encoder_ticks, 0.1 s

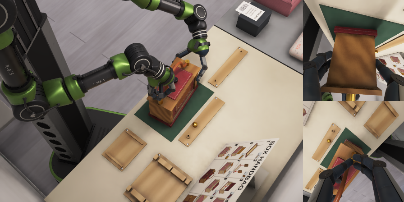R joints -37 -12 109 -14 -60 -158, 391 -17 983, -2 -1 -100, -95 -30 2, 0, tips 0 -9 145, 12 7 145, -12 6 145. L joints 23 14 42 69 -72 126, 453 179 872, -26 -77 -59, 95 -33 0, 95, tips 0 56 145, 12 -56 147, -12 -55 147. Torso joints 836. Base. Camera 551 -637 2039, -15 48 -86, 97 24 -4
1629,1917,3286,1891,1360,248,0,0,-9,145,12,7,145,-12,6,145,2306,2210,2530,2837,1226,3478,95,0,56,145,12,-56,147,-12,-55,147,836,0,0,2048

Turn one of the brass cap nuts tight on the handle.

1624,1915,3270,1864,1378,292,0,0,-9,145,12,7,145,-12,7,145,2306,2210,2530,2837,1227,3478,80,0,52,146,12,-51,147,-12,-51,147,836,0,0,2048
